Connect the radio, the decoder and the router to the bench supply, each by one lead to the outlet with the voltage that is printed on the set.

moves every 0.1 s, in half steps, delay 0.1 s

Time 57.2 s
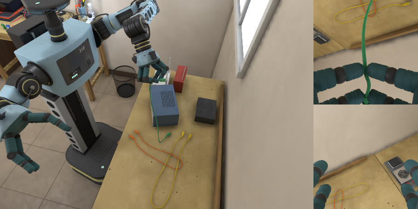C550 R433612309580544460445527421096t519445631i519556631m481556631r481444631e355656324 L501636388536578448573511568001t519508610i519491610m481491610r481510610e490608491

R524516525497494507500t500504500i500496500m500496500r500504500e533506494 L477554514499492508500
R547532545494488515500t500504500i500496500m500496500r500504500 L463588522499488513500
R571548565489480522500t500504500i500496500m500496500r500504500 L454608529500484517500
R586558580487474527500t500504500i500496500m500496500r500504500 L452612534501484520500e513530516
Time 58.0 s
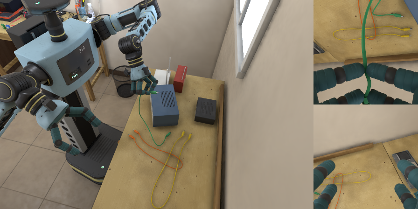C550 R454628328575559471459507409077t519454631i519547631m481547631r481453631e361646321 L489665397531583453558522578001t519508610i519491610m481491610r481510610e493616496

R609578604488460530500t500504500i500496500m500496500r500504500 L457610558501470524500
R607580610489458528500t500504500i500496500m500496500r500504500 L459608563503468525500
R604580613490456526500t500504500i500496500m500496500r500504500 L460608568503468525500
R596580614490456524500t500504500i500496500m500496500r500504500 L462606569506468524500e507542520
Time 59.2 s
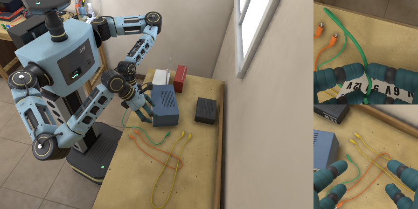C550 R497667381555583507529489405048t519470631i519534631m481534631r481466631e415657337 L475715427518596478503522598001t519508610i519491610m481491610r481510610e496639504

R554580638501450509500t500506500i500495500m500495500r500505500 L495582535530510501500
R552582639503450508500t500506500i500494500m500494500r500506500 L500574528528514500500
R547582642505450504500t500506500i500494500m500494500r500506500 L507564520520512499500
R547580642506450502500t500506500i500494500m500494500r500506500 L514550514
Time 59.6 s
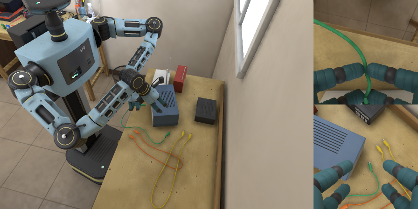C550 R507680404546586521554492416034t519478631i519528632m481528632r481472632e426661350 L475728433517598493507506600001t519508610i519491610m481491610r481510610e497643498

R545578641506450500500t500506500i500494500m500494500r500506500 L512530507
R543576636507450499500t500506500i500494500m500494500r500506500
R536574620508456497500t500506500i500494500m500494500r500506500
R530570598508464497500t500506500i500494500m500494500r500506500
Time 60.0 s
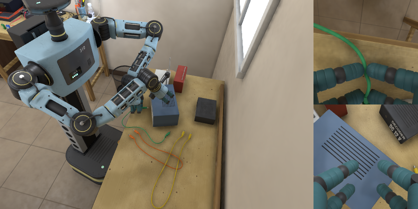C550 R514693426536586535575495435020t519485631i519521632m481521632r481479632e433662366 L477734435517599496510503599001t519508610i519491610m481491610r481510610e497644498

R519562566506476496500t500506500i500494500m500494500r500506500
R510552540505486498500t500506500i500494500m500494500r500506500
R503536519t500506500i500494500m500494500r500506500
R500524506i500494500m500494500r500506500
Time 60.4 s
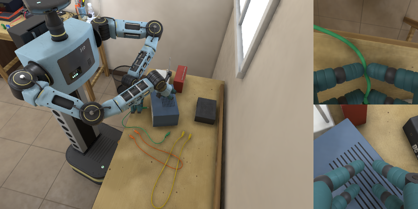C550 R518704438532585542584496446004t519494632i519514632m481514632r481486632e435664374 L477733435517599495510503599001t519508610i519491610m481491610r481510610e497644498

R497516501i500494500m500494500r500506500e496514509
R498514499i500494500m500494500r500506500
R498520499i500494500m500494500r500506500
R501524496t500502499i500496498m500497499r500502499
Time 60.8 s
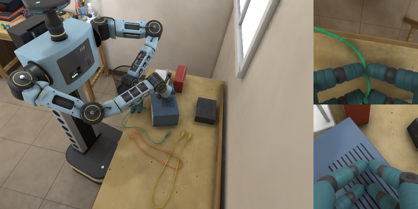C550 R517705438532584543584496446000t519495632i519509632m481508632r481492631e435665375 L476733435517598495510503599001t519508610i519491610m481491610r481510610e496644498

Rt500508496i500487494m500488494r500511495 L501500498502500501500
Rt500516491i500476486m500477487r500522488
R501522496t500525483i500463472m500465473r500535475 L503500499
Rt500525483i500463471m500465473r500534475
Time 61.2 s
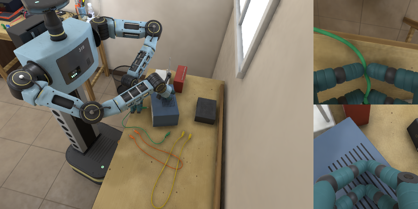C550 R518705438532584543584495446000t519497631i519507631m481505630r481494629e435665376 L476733435516599496509502600001t519508610i519491610m481491610r481510610e497644497

hold
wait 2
L499500497
L500500496
L499502493
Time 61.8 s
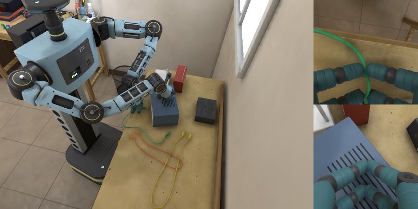C550 R518705438533584543584495446000t519497630i519507631m481504630r481495629e435665376 L477733434517599496510502600001t519508610i519491610m481491610r481510610e497644497

hold
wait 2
L501498498
L507498499500498496500
L511498500500496494500
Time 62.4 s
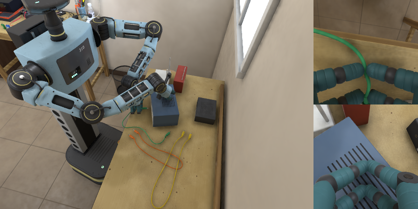C550 R518705438533584543584495446000t519497630i519507631m481504630r481495629e435665376 L476734434517599496510502600001t519508610i519491610m481491610r481510610e497644497

L515500500502496490500
L515500500502496490500
L513502499
L513502499500498496500
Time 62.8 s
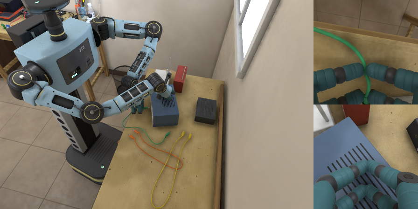C550 R518705438533584543584495446000t519497630i519507631m481504630r481495629e435665376 L479733434521598497508501600001t519508610i519491610m481491610r481510610e497644496

L511504500
L511504500
L509504499
L507502499
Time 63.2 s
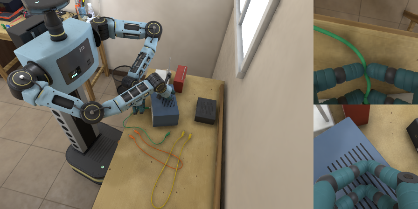C550 R518705438533584543584495446000t519497630i519507631m481504630r481495629e435665376 L481734434523597497507502600001t519508610i519491610m481491610r481510610e497645496

L506500500
L504498500
L504498500
hold
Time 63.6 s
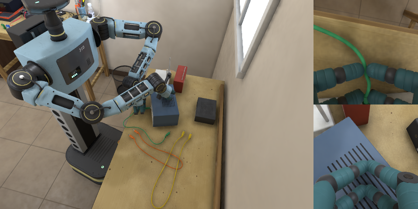C550 R518705438533584543584495446000t519497630i519507631m481504630r481495629e435665376 L482734434523597497507502600001t519508610i519491610m481491610r481509610e497644496

hold
hold
R497520497t500521487i500467477m500470479r500529480 L504500500t500496497i500506496m500506496r500494496
Rt500518489i500471481m500473483r500526484 L506498500t500494496i500509494m500509494r500491494
R495520496t500516490i500473483m500476485r500523486 L511498500t500493495i500511493m500511492r500489493
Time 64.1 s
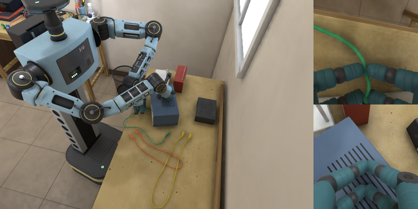C550 R518705438533584543584495446000t519497630i519507631m481505630r481495629e435665375 L482734434523597497507502600000t519508609i519491609m481491610r481509609e497644497

R493520497t500515492i500475485m500478487r500521488 L513498501r500490493
Rt500514492i500476486m500479488r500520489 L515500500
R493520495t500514493i500478487m500480489r500519490 L517500500
Rt500513493i500478488r500518491 L517500500
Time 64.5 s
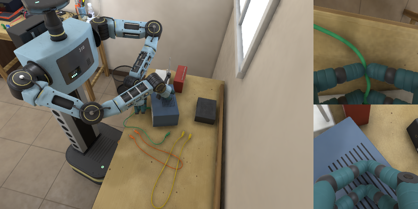C550 R517705438533584543584494446000t519497630i519507631m481505630r481495629e435666375 L483734434523597497507501600000t519508609i519492609m481491610r481509609e497644497

R495520496i500479488m500480490r500517491 L515500500
Rt500513493m500481490
hold
Rt500512494i500480489r500516492
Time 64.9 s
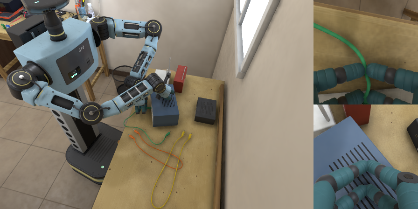C550 R517705438533584543584494446000t519497631i519507631m481506630r481495629e434666375 L484734434523597497507501600000t519508609i519492609m481491610r481509609e497644498

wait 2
Rm500481491 L507502499
L501500498
L496500499
L494500498
L494500498
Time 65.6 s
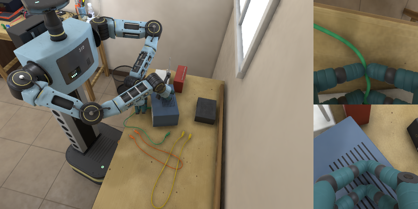C550 R517705438533584543584495446000t519497631i519507631m481506630r481495629e434666375 L483734434523597497507501600000t519508609i519492609m481491610r481509609e497644497

Rm500482491
L496500499
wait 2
Rt500518489i500471481m500473483r500525484 L498500499t500495495i500508493m500509493r500492493
Rt500524484i500464472m500465474r500532476 Lt500501498i500502497m500502497r500498497
Rt500524483i500463471m500465473r500533475 Lt500507499i500494499m500494499r500506499
Lt500509500i500491500m500491499r500508500
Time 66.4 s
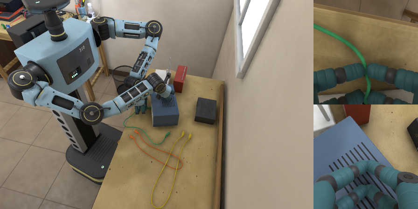C550 R517705438533584543584495446000t519497630i519507631m481505630r481496629e434666375 L483734434523597497507502600001t519509608i519492608m481491609r481509609e497644497

Lt500509501i500490501m500491500r500509500
Rt500523484 Lt500505501i500494501m500495501r500505501
L501500498t500501500i500498500m500499500r500502500
hold
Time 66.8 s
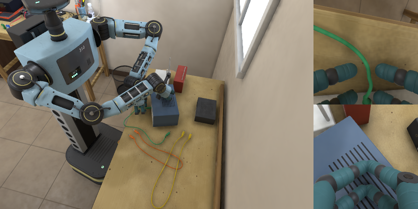C550 R517705438533584543584495446000t519498630i519507631m481505630r481496629e434666375 L483734434523597497507502600019t519518609i519482609m481482609r481518609e497644497

hold
L500498500
R497512497 L498492499
R497504497 L496482500
R497488497 L494468500
R495472496 L491452501e501474509
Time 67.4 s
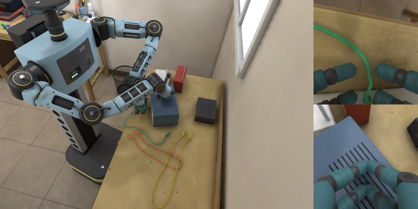C550 R517705438532585542584495446000t519498630i519507631m481505630r481496629e434666375 L483732434523597497507502600019t519518609i519482609m481483609r481518609e497643498

R496454499 L489438500e501464507
R494448500 L487430499
R496460500 L491446501
hold
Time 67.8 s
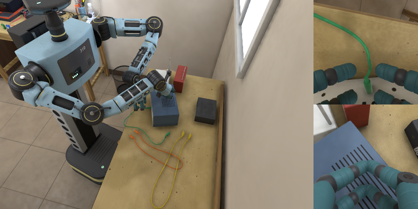C550 R517699438532585543584496446000t519498630i519507631m481505630r481496629e435663373 L482723434523597496507502600019t519518609i519482609m481483609r481518609e497638500

L497490501
hold
hold
hold
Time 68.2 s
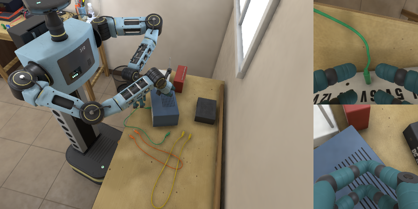C550 R517697438532585543584496446000t519498630i519507631m481505630r481496629e436663373 L481720434523597497507502600019t519518609i519482609m481483609r481518609e496637500

hold
hold
R494500498 L496500499
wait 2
R496498500
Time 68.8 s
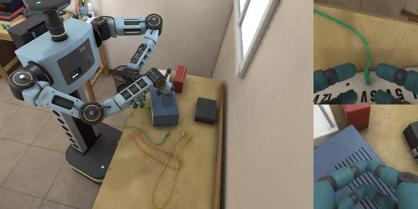C550 R517697438532585543584496446000t519498630i519507631m481505630r481496629e435663373 L481720434523597497507502600019t519518609i519482609m481483609r481518609e497637500

hold
hold
Rt500517489i500471481m500473482r500525483
Rt500501500i500485493m500487495r500511496
Rt500475506i500520505m500519505r500478507
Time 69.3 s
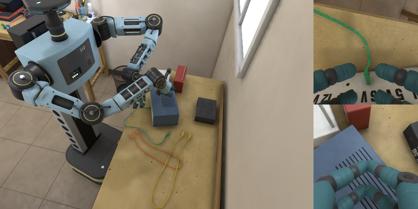C550 R517697438532585543584496446000t519496630i519507631m481506630r481495629e435663373 L481720434523597497507502600019t519518609i519482609m481483609r481518609e497637500

Rt500448504i500547503m500543505r500451505
Rt500444499i500556500m500558500r500449502
Ri500541497r500465498
Rt500483496i500524495m500526495r500475495
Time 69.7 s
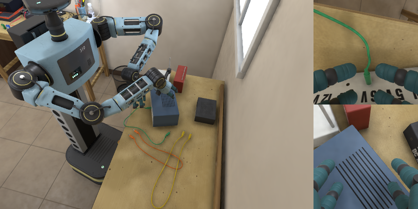C550 R517697438532585543584496446099t519440633i519555634m481555634r481449635e435663373 L481720434523597497507502600019t519518609i519482609m481483609r481518609e497637500

Rt500494498
hold
R493494491499506502500t500511499i500490499m500490499r500508498 Lt500510503i500490503m500490503r500510503
R488486476500516506500t500512500r500511499 Lt500521513i500477516m500477516r500523516
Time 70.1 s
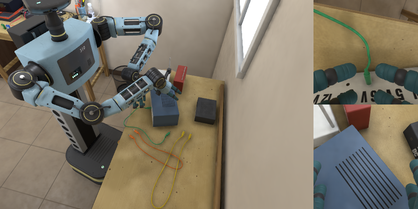C550 R517697438532585543584496445110t519437631i519563632m481563632r481437632e435663373 L481720434523597497507502600023t519520610i519481609m481481610r481519610e497637500

R481482451502534512500t500512500i500489499m500490499r500510499 Lt500526521i500476521m500476521r500524521
R471484426503552519500t500512500i500490499m500489499r500510499 Lt500519517r500517516
R461490403506570524500t500512496i500489498m500488498r500511498 Li500489508m500489508r500511508
R457494388507580525500t500511491i500488493m500488493r500512494e463520431 Lr500505503
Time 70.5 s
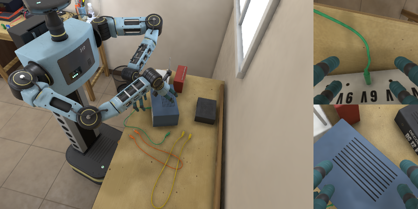C550 R513695428535587536568503427078t519454630i519548631m481548631r481451631e433664365 L481720434523597497507502600073t519546631i519457630m481457630r481543630e497637500

R451496381507586525500t500517483i500486487m500485486r500514487e457522431 L496488499
R450498377507588520500t500514484i500484483m500484483r500517483e451524433 L498466499i500499501
R447498375508590518500t500511488i500487486m500487486r500513486 L504436495497492503500
R445500374509592514500t500508493i500490489m500491490r500509489 L515408489493478508500
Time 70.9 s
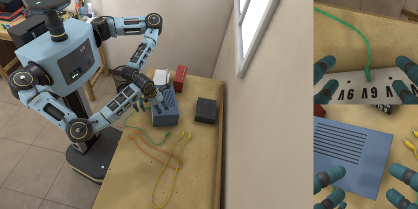C550 R506694408538590522525513404042t519472612i519530615m481530615r481470615e425668354 L481716434522597496506502600076t519546631i519454631m481454631r481546631e496635501

R443498374510592513500t500509497i500491494m500492494r500508494 L530398478485460516500
R440500375511592511500t500508499i500491497m500491497r500508497 L545408468480444522500
R440500375514592508500i500492499m500492499r500509499 L557426460477434530500e493484527
R438502376515592506500t500504499i500498498m500497498r500503498 L564442459478428532500
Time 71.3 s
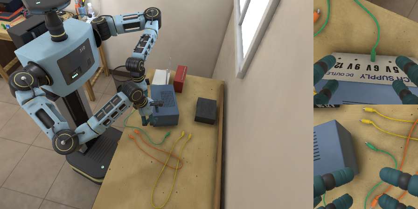C550 R497694387541591508474520405022t519482609i519520609m481520609r481479610e414670343 L487701430513599492479511597076t519546631i519454631m481454631r481546631e495631507

R436504380516590502500t500507496i500493495m500493495r500508495e425522457 L562452458480430533500
R437504382515586500500t500501499i500497499m500497499r500503499e424520463 L557458465484436530500
R443506395513578499500t500502499i500494498m500494498r500506498 L549464470487444527500
R450506411512566498500t500497502i500501502m500501502r500499502 L543468474490452524500
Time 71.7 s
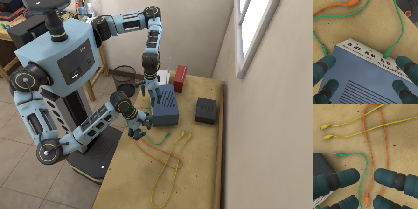C550 R487695368542591496434528431014t519485607i519515607m481515607r481485607e401674336 L497694423500599485443512581076t519546631i519454631m481454631r481546631e495630507

R454506426512558498500i500502502m500502502 L539474477491458522500
R458506433512552498500 L539474479494460521500
R461506437512550498500 L538476481494460521500
R463506438510548496500 L538476481496462522500
